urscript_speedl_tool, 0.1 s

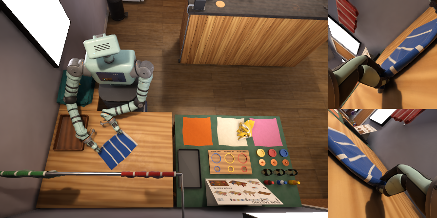R -452 1475 217, 32 88 -35, 60 -47 -65, 0, tips 13 34 103, 17 46 105, 4 45 104. L -302 1477 359, 32 88 -34, -60 47 65, 0, tips 13 -31 104, 18 -41 105, 3 -39 104. Base. Camera 1495, 4 93 37, 100 -4 0

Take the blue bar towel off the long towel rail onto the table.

speedl(in_tool([-0.003, 0.015, -0.003, 0.00, 0.00, 0.00]), a=5) # right
rq_move(238) # right
set_thumb([-0.010, -0.060, 0.020]) # right
set_index([0.001, 0.041, 0.019]) # right
set_middle([0.000, 0.030, 0.010]) # right
speedl(in_tool([0.001, -0.005, 0.000, 0.00, 0.00, 0.00]), a=5) # left
rq_move(255) # left
set_thumb([-0.012, 0.029, 0.010]) # left
set_index([0.005, -0.053, 0.011]) # left
set_middle([0.002, -0.022, 0.000]) # left
set_base([0.000, 0.000, 0.00])
